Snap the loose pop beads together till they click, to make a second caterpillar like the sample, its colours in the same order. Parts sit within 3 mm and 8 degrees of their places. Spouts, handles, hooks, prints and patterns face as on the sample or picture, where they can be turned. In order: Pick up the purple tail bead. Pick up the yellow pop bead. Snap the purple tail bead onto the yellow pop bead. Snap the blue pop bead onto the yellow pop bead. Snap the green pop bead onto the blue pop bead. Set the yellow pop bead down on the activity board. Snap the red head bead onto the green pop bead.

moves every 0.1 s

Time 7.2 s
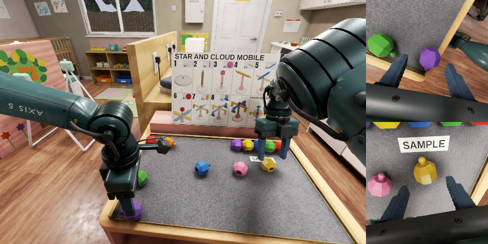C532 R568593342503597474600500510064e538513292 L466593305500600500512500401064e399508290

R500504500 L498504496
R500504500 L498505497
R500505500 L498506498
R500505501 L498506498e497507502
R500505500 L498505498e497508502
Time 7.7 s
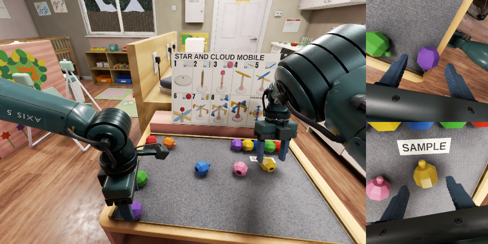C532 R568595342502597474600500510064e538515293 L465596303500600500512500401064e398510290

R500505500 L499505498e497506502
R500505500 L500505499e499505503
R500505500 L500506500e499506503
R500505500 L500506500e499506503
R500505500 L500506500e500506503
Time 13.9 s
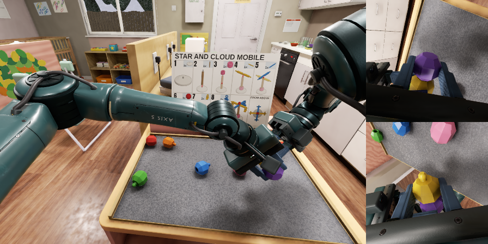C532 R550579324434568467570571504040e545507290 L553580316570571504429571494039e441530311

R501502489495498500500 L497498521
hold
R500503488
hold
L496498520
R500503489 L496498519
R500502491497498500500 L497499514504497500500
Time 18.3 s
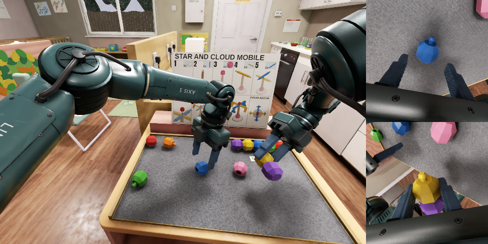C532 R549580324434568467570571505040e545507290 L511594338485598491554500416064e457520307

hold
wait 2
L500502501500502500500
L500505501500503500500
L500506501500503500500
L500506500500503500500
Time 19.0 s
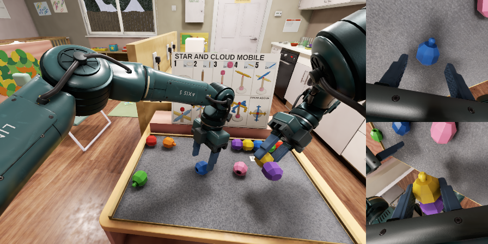C532 R549580324434568467570571505040e545507290 L511596338485599491552500414064e457521307

L500506500500503500500
L500507500500503500500
L500506501
L500506501
L500505500
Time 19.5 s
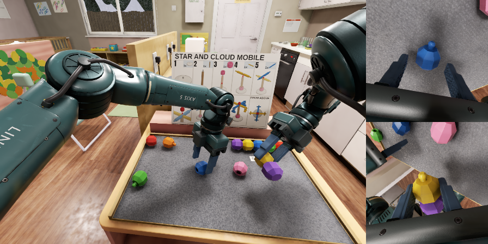C532 R549580324434568467570571505040e545507290 L511599339485599492548500412064e458522308

L500506500
L500506500
L500506500
L500506500
L500506500
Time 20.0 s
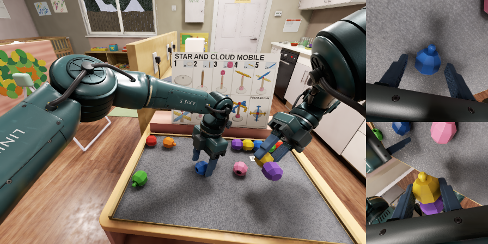C532 R549580324434568467570571505040e545507290 L511602339485599492548500412064e458524308

L500506500
L500506500
L500506500
L500504500
L500502500
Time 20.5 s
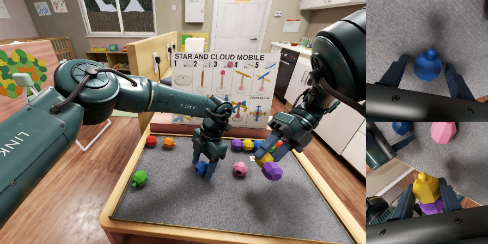C532 R549580324434568467570571505040e545507290 L511605339485599492548500412064e458526308

hold
hold
L500500500500500500462
hold
hold
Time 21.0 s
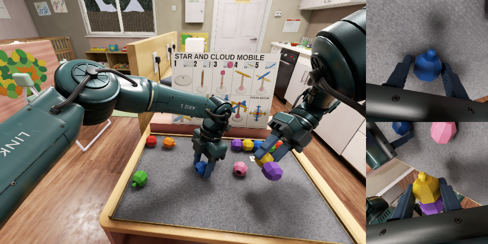C532 R549580324434568467570571505040e545507290 L511605339485599492548500412052e458526308

hold
hold
hold
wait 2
L500493500e502493498
L501485500
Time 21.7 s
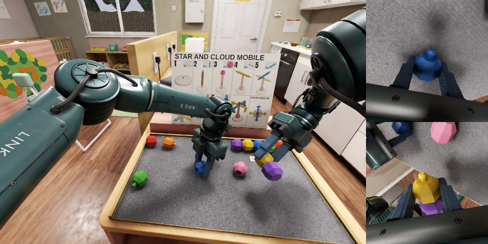C532 R549580324434568467570571505040e545507290 L511604339485599492548500412040e458525308

L505475500500496497500
L511468501500491493500
L521467502499482487500
L533471502498474481500
L540479503496468476500
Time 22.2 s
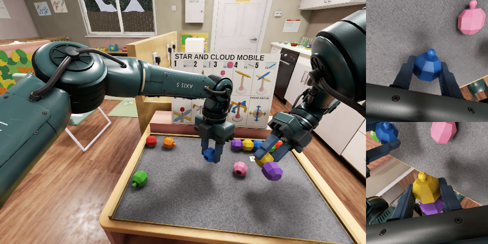C532 R549580324434568467570571505040e545507290 L520590339504599490567489426040e455519307

L543485504493466474500
L544489504488466474500
L545490503485467474500
L543490503483470475500
L539491501482473477500
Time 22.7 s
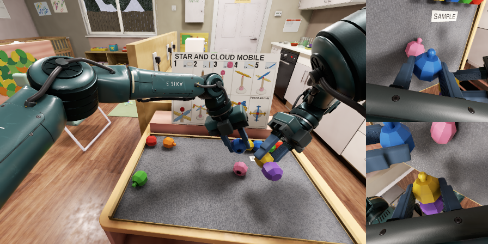C532 R549580324434568467570571505040e545507290 L540584341550586488582449475040e449525310

L529493499485481483500
L519496497489488489500
L510498496495495494500
L503500497
L500500498
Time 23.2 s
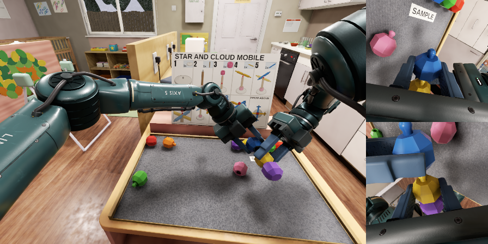C532 R549580324434568467570571505040e545507290 L552581340571569488570429507040e448530311

L499500499500500500500
hold
hold
L500500496
L500501493
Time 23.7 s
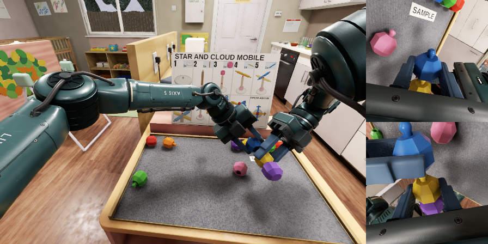C532 R549580324434568467570571505040e545507290 L551581339571569488570429507040e447530311

L501501492
L501500492e499492498
R500500501 L501500491e499492498
R500500501501500500500 L501501490499501500500
R499499503502501499500 L501502490498501501500
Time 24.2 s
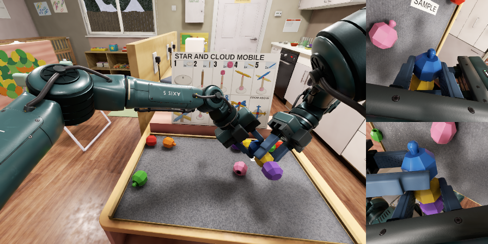C532 R549579324434568467570571505040e545507290 L552581335571569488570429507040e447527311

R499499506503501499500 L501503486497503501500
R499498509504501500500 L502504482497504502500
R500498512505502500500 L504505478496505502500
L505505477
hold
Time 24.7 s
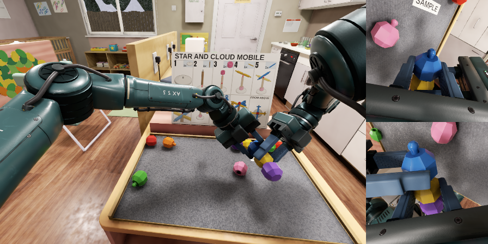C532 R549580324435568467571571506040e544507290 L551581335570570488571430507040e446527310

hold
R500497513
L505505477495506501500
R500497514 L505505476
L505505474
R500497515506502500500 L505505473
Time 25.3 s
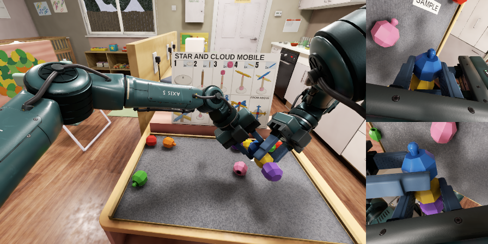C532 R549580324435568467571570506040e544507290 L551581334571570488571430507040e446527310

L505506472495507501500
hold
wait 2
R500497512504503500500 L505503481496505501500
R501497508503502500500 L504501489498503500500
R501498504501502500500 L503499496499501499500
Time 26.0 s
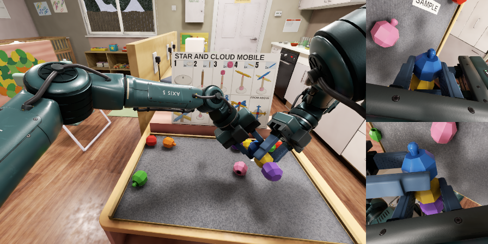C532 R549580324435569467571570506040e544507290 L551581335571570488571430507040e446526310

R501499501500501501500 L501498502500500499500
R501499500 L501498503
R501500499 L501499503
R500500499499500500500
hold
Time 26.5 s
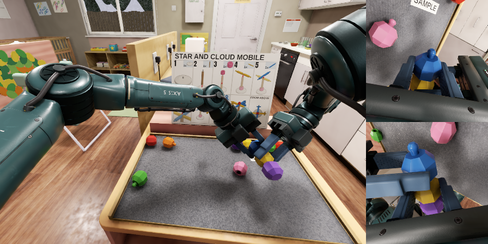C532 R549579324434568467571571505040e545507290 L552581335571569488570429506040e447527310

hold
L499500502501499500524
hold
hold
hold
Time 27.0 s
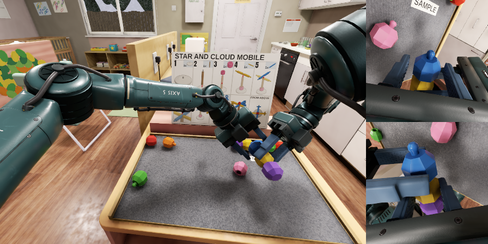C532 R549579324434568467570571505040e545507290 L552581335571570489570429506063e446527310

hold
hold
L500499500
L497496501
L493493501
L484489502
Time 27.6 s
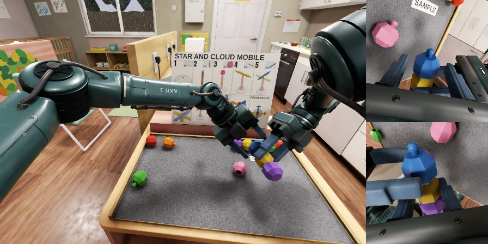C532 R549579324434568467570571505040e545507290 L550579336571570489570429507064e445526310

L475487502501501502500
L461489501503503506500
L450495498505504510500
L442503496507506514500
L439510494508507516500
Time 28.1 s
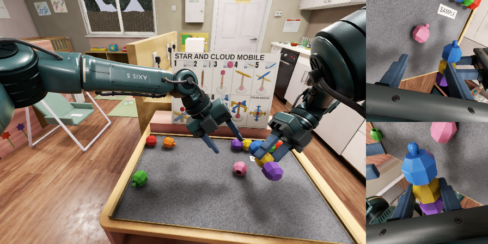C532 R549579324434568467570571505040e545507290 L529576335561579490579438498064e431517307

L437514494508509517500
L436515494508509518500e474481485
L435515494508510519500e476481484
L435515493507510519500e477484484
L435516493506510518500
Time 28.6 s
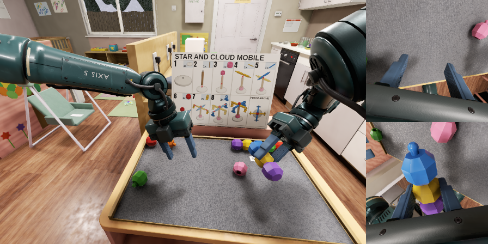C532 R549580324434568467570571505040e545507290 L493584331530595496592470476064e416508299

L436517493505510518500e475499488
L440518494504510518500e473509492
R500500500 L446519495504508517500e476514495
L458518496503507513500e481514497
L470515496501505509500e486513499
